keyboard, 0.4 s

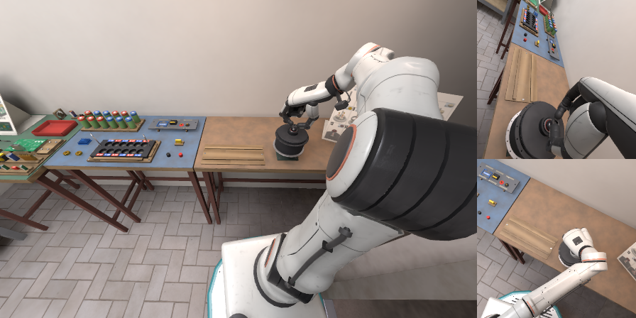R 235 411 544, 7 99 11, -84 0 54, 3, tips 24 48 155, 26 82 157, 9 64 89, -15 60 80, -31 59 72. Base. Head -9 49. Camera 1415, 0 75 66, 100 0 0

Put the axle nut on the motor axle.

> f1 e1 z7 thumb 0 -6 0 index 0 7 1 middle 0 -1 1 ring 0 -1 1
